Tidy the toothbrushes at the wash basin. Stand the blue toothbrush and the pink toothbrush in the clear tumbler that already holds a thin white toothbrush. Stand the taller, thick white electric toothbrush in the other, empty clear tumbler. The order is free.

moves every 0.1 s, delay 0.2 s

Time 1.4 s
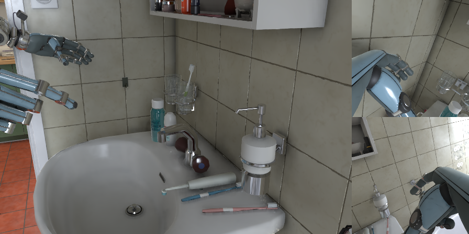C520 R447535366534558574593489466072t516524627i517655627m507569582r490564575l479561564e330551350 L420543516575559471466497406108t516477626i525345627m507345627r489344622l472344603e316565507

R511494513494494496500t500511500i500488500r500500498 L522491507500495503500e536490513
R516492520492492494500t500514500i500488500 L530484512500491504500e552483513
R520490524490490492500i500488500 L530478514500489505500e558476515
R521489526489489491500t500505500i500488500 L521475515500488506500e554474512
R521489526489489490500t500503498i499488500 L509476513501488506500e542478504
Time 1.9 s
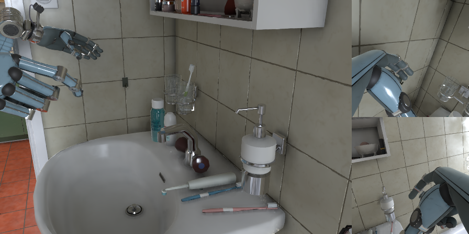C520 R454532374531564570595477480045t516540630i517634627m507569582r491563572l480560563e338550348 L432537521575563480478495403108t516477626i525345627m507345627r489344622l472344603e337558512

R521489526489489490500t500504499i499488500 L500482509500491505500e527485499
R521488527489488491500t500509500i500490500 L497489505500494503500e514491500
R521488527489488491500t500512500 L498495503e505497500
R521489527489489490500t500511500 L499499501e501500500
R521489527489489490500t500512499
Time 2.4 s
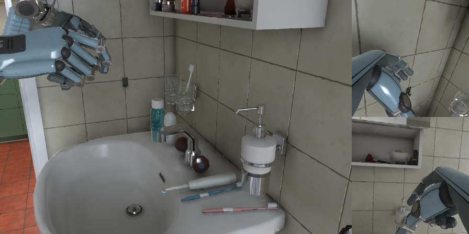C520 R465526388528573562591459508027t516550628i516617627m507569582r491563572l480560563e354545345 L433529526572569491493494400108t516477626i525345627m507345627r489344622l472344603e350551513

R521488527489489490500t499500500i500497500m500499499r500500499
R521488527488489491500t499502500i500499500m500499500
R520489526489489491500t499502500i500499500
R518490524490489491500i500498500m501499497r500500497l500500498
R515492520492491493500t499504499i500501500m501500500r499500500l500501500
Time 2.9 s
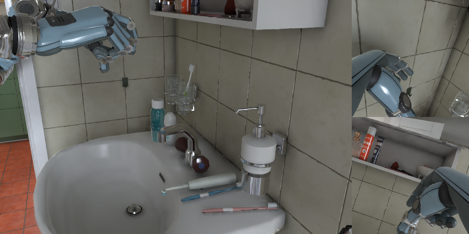C520 R477521402530581551578448536019t517557628i516615627m507569582r491563572l480560563e372539346 L433529526572569491493494400108t516477626i525345627m507345627r489344622l472344603e350551513

R511493515494494495500t499504499l501500501
R507495510496496496500t499501500i500499500m500499499r500501500l501500501
Rt499502500i500501500m500499500r500501500
hold
hold
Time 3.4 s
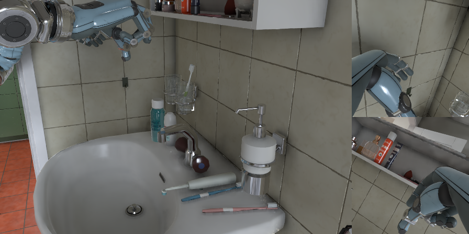C520 R483518409531583546568446550017t517559628i516615627m507570581r491563572l479561562e381535349 L433529526572569491493494400108t516477626i525345627m507345627r489344622l472344603e350551513

hold
R500500500 L500501500
R500503500e500504501 L500504500e500504500
R500508500e500508500 L499507500e500508501
R500512500e500512499 L499511501e501512501
R500515500e500515499 L500515501e501516500
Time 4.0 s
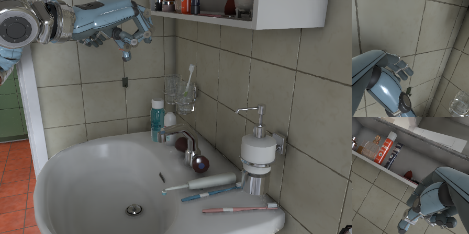C520 R483519409532583546568446549017t517560628i516616627m507570582r490563572l479561562e381537349 L433530526572569491493494400108t516477626i525345627m507345627r489344622l472344603e350553513

R500518500e500519499 L500519500e501520500
R500521501e500521500 L500522500e500522500
R499525501e499523500 L500525500e498523500
R499524500e499522500 L500524500e499523500
R500522500e500521500 L499522500e500522500
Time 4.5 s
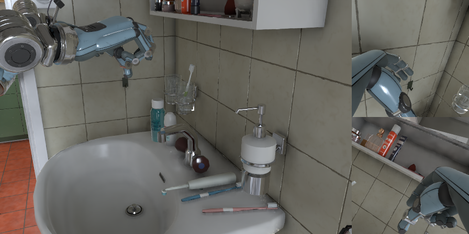C520 R483529409532583546568446549017t517560628i516616627m507570582r490563572l479561562e381547349 L434541526572569491493494400108t516477626i525345627m507345627r489344622l472344603e350563513

R500520500e501520499 L499520500e501521501
R500520500e501520499 L500520501e502521501
R500521500e501521499 L500521501e502522500
R500520500e501520499 L500520500e503522501
R500520500500500501500e501521499 L500520500e503522501
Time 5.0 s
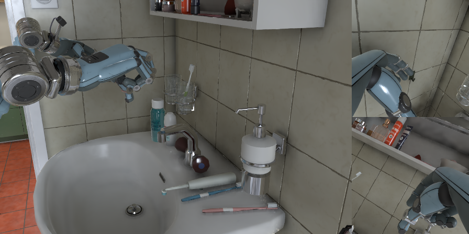C520 R483542409532583546568446549017t517560628i516616627m507570582r490563572l479561562e381559349 L434553526572569491493494400108t516477626i525345627m507345627r489344622l472344603e350576513

R500521501e501521500 L500521500e502522501
R500520501e500521499 L500521500e502522501
R499519500e500520499 L500519500e504521501
R499521500e500521499 L499520500e503522500
R500521500e500521499 L499521501500500501500e503522501
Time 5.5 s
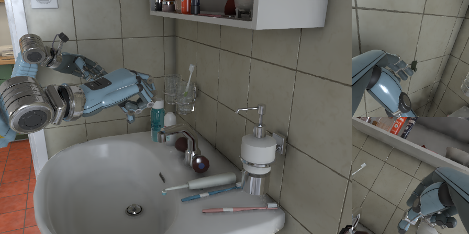C520 R483553409531583546569447549017t517560628i516616627m507570582r490563572l479561562e381570348 L434564526572568491493494400108t516477626i525345627m507345627r489344622l472344603e352588514

R500521500e500521499 L500522501e502522501
R500520500e500520499 L500520500e502522501
R500519500e501520499 L500519500e503522501
R500519500e501520499 L500519500e504522501
R500521501e500521499 L500520500e503522501
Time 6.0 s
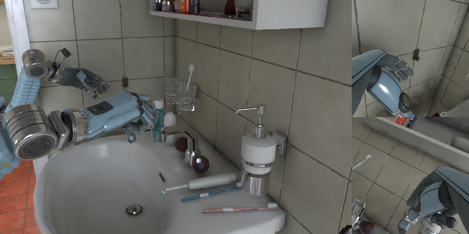C520 R483565409531583546569447549017t517560628i516616627m507570582r490563572l479561562e381581348 L434576526572569490493494400108t516477626i525345627m507345627r489344622l472344603e353600514

R499519501e500520499 L500519500e503522501
R499519500e500520499 L499520500e503522501
R500520500e501520499 L499520500e503523501
R500520500e501520499 L500520500e504523499
R499518500e501520499 L500519500e504524497
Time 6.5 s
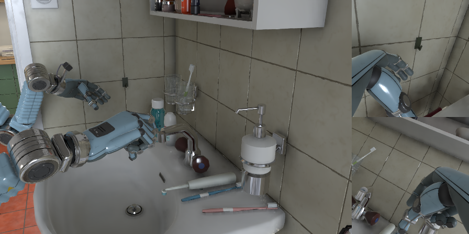C520 R483576409531583546569447549017t517560628i516616627m507570582r490563572l479561562e381593347 L433587526572569491493494400108t516477626i525345627m507345627r489344622l472344603e355612515

R499519500e501520499 L500519500e504524495
R500519500e501520499 L500519500e504524495
R500520500e501520499 L500520500e503525494
R499520500e500520499 L499520500e503525494
R499519500e500520499 L499519500e504525494
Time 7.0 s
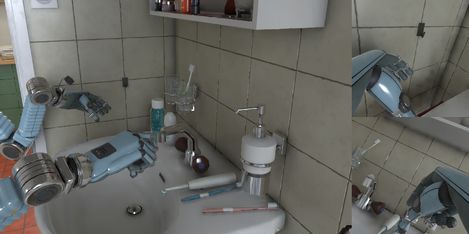C520 R483586409531583546569447549017t517560628i516616627m507570582r490563572l479561562e382603347 L434598526572569491493494400108t516477626i525345627m507345627r489344622l472344603e357625512

R500516500e501519499 L500516500500500499500e506523495
R500513500e502517498 L500513500e509521497
R499509500500500499500e502513498 L499509500e508515498
Re500508499 L499505500e504509498
hold
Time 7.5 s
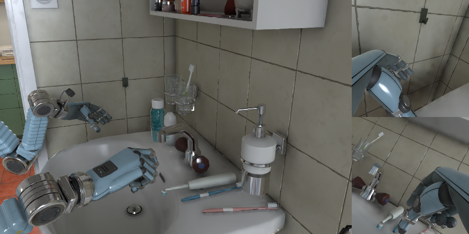C520 R483596409531583546569447549017t517560628i516616627m507570582r490563572l479561562e382613346 L433607526572569490493494400108t516477626i525345627m507345627r489344622l472344603e360637510

hold
hold
hold
hold
R503497502497498499500
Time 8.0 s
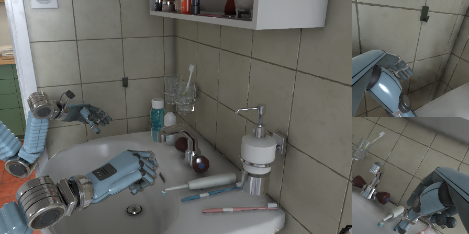C520 R483596409532583546568446549017t517560628i516616627m507570582r490563572l479561562e382614346 L433607526572569490492494400108t516477626i525345627m507345627r489344622l472344603e361637510

R507493504495495497500
R512488506492492496500
R515485507489490495500
R516485508488489494500
R515488508488489493500
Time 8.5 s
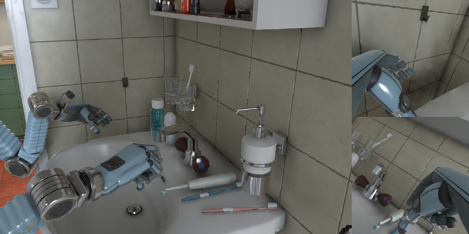C520 R488591411532586540559449563017t517560628i516616627m507570582r490563572l479561562e392607346 L433607526572569491493494400108t516477626i525345627m507345627r489344622l472344603e361637510

R512493508488489493500
R510497509487489493500
R508501510487489493500
R507503510487488493500
R507504509487488493500
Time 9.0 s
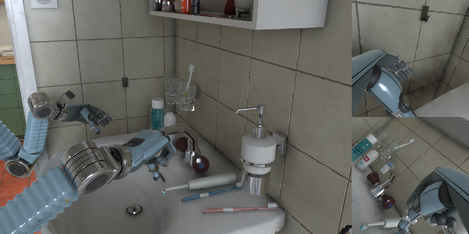C520 R495588415536590526537461584017t517560628i516616627m507570582r490563572l479561562e406598350 L433607526572569491493494400108t516477626i525345627m507345627r489344622l472344603e361637510

R507504509488489493500
R507504510488489493500
R507504510487488493500
R507504510487488493500
R506504509487489494500
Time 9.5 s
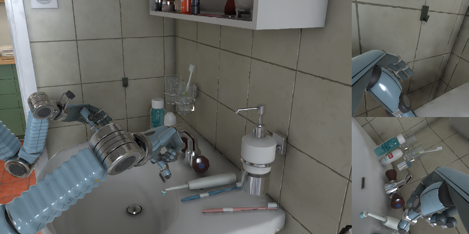C520 R499591419543589513512480597017t517560628i516616627m507570582r490563572l479561562e417591357 L433607526572569491493494400108t516477626i525345627m507345627r489344622l472344603e361637510

R506504509487489494500
R507504509487488493500
R507505510488488493500
R507505510488489493500
R509507512487489493500
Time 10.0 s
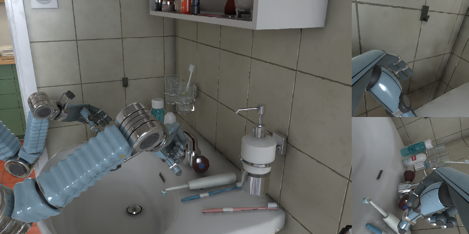C520 R503593424552585502489504599017t517560628i516616627m507570582r490563572l479561562e425584366 L433607526572569491493494400108t516477626i525345627m507345627r489344622l472344603e361637510

R513511514487489493500
R518516518488489494500
R521519520489490494500
R518516518492493495500
R513511512495496497500
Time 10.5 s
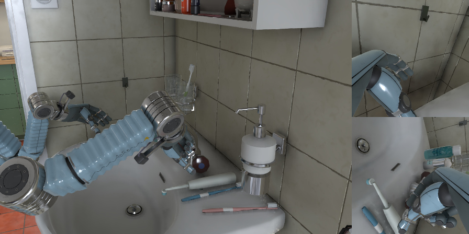C520 R512600432562578496470529591017t517560628i516616627m507570582r490563572l479561562e434578380 L433607526572569491493494400108t516477626i525345627m507345627r489344622l472344603e361637510

R507505506497498498500
R502502502
hold
hold
R498508499
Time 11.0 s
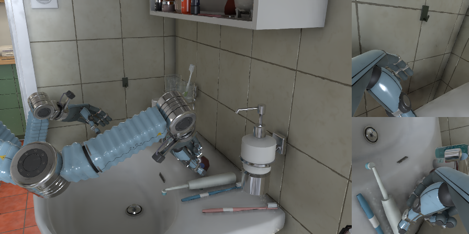C520 R516603435565576494467535588017t517560628i516616627m507570582r490563572l479561562e436576386 L433607526572569490493494400108t516477626i525345627m507345627r489344622l472344603e361637510

R497516498
R498518498
R500515499
R500512501
R500510501
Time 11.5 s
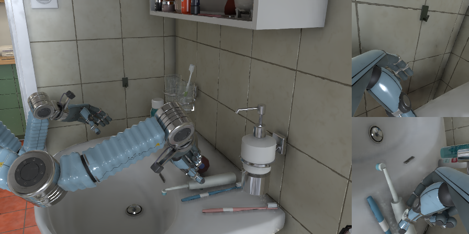C520 R516610434565576494468534588017t517560628i516616627m507570582r490563572l479561562e435581384 L433607526572569490492494400108t516477626i525345627m507345627r489344622l472344603e361637510

R500506500
R500502500
hold
Rt499504499i500495500
hold
Rt499504499i500495500
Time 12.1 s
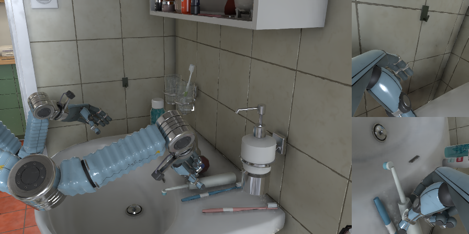C520 R516613435565576494467534588016t517560628i516616627m507570582r490563572l479561562e435582385 L433607526572569490493494400108t516477626i525345627m507345627r489344622l472344603e361637510

Rt499505499i500495500
Rt499505499i500495500
Rt499505502i500495500
Rt499505500i500499500
Rt499508499i501491498m500499498r500500498l501500499
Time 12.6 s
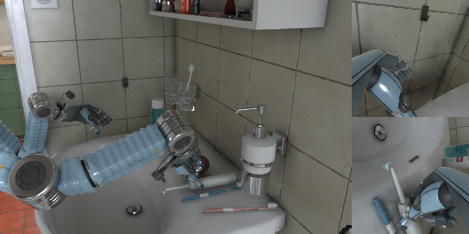C520 R516613435565576494467534588006t517567627i516609627m507570581r490563572l479561562e435582385 L433607526572569490493494400108t516477626i525345627m507345627r489344622l472344603e361637510

Rt499512496i503481495m500499496r500499496l501500496
Rt500519494i505474492m500499496
Rr500500496l501500496
Rt500520494i503474492m501499496r500500496l501500497
Ri502474492m501499496r500500496l501500497
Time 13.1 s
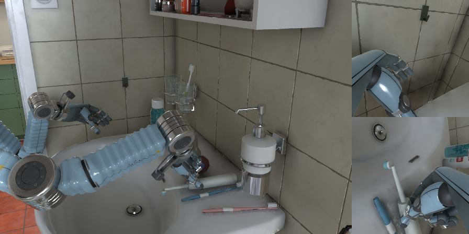C520 R516613435565576494467534588000t517571627i518606627m506569580r491562568l479561559e435582385 L433607526572569490493494400108t516477626i525345627m507345627r489344622l472344603e361637510

Rm501499496r499500496l500500497
Rm501499496r499500496l500500497
Rt500516494i503475493m501499496r499500496l500500497
Rt499512496i501480495m501499496r500500496l500501497
Rt499508497i501486497m501499496r500500496l500501497
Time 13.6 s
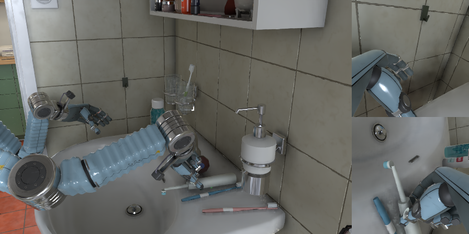C520 R516613435565576494468534588000t518572628i518607627m506565580r490562562l479561554e435582385 L433607526572569490493494400108t516477626i525345627m507345627r489344622l472344603e361637510

Rt499507497i502488498r500501498
R497496499m501499496r499502499
R492489497t499508497
R488481495501501501500m501499495r499502499
R487475493504503503500
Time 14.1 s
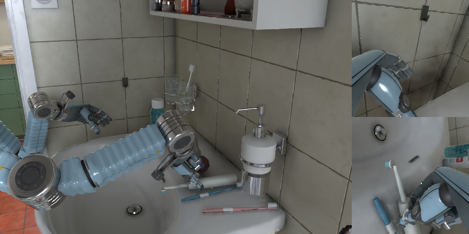C520 R515612434565576494467534588000t518571628i517606627m506562580r490562558l478562551e434582383 L433607526572569490493494400108t516477626i525345627m507345627r489344622l472344603e361637510

R488470491507505505500t499511497i502485497r500502499
R489465488510507508500t499513496i503483496m502500495
R490462490512508510500t499515495i503481495r500501500
R491461495513509510500t499518494i503479494
R492462503513509510500t499520494i503476493e499490495
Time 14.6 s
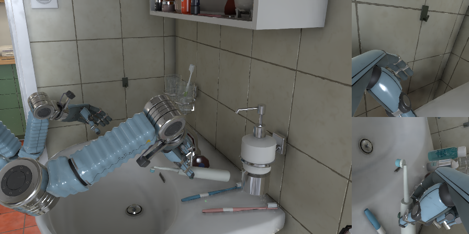C520 R508597430557582498473521594000t518570628i517606627m506562580r490564557l478562550e432579376 L433607526572569490492494400108t516477626i525345627m507345627r489344622l472344603e361637510

R493463513513509510500t499521493i504475492e501491499
R493463522513509510500
R493465530514509510500
R494466534514509510500
R494467534513509510500
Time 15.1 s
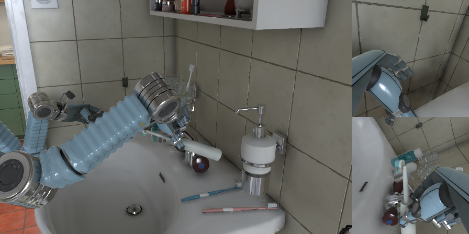C520 R503577436541591511489493599000t518570628i517605627m506563579r490565557l478562550e433575377 L433607526572569490493494400108t516477626i525345627m507345627r489344622l472344603e361637510

R493468534513509510500
R492470533514509510500
R492473532514509510500
R491475531514509510500
R490477530514510510500
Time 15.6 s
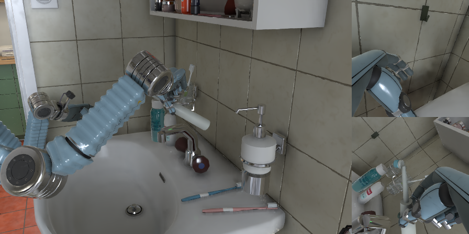C520 R499561456526592529510468594000t518570628i517605627m506563579r490565557l478562550e435576383 L433607526572569491493494400108t516477626i525345627m507345627r489344622l472344603e361637510

R489480528514509510500
R489483527514509510500
R489485527514509510500
R488487527513509510500
R487488527513510510500
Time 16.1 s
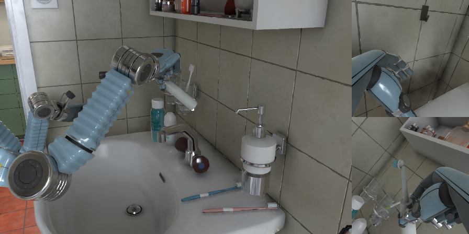C520 R494549473515586548534450580000t518570628i517605627m506563579r490565557l478562550e435581386 L433607526572569490493494400108t516477626i525345627m507345627r489344622l472344603e361637510

R487488526514510510500
R487487526514509510500
R487488526514509511500
R486488527514509510500
R486489527513509510500
